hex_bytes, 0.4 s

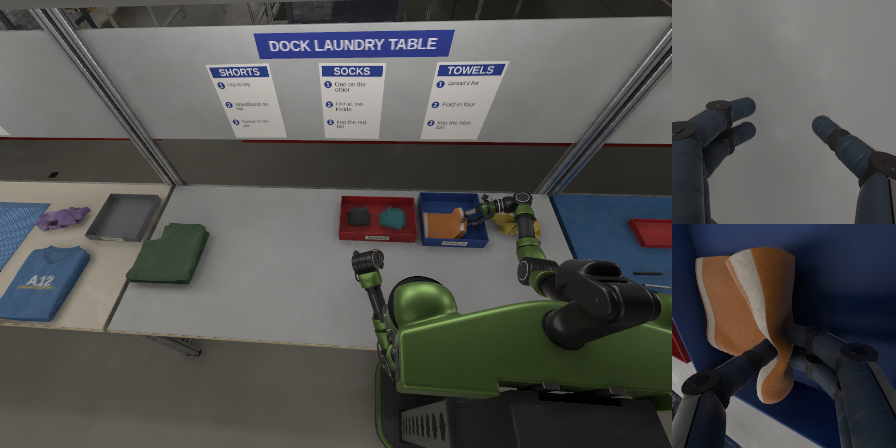R 543 1180 781, -54 84 4, 84 55 -7, 3, tips 0 -12 145, 12 8 146, -12 7 145. L 92 1159 519, 0 100 0, 56 0 83, 47, tips 0 33 146, 12 -32 147, -12 -31 147. Base. Camera 1248, -4 83 55, 100 5 0

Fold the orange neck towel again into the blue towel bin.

8027FB7C97F87FF80CFFF8008008008008008008008008008008008008008008009F9800800800800800800800800800800800800
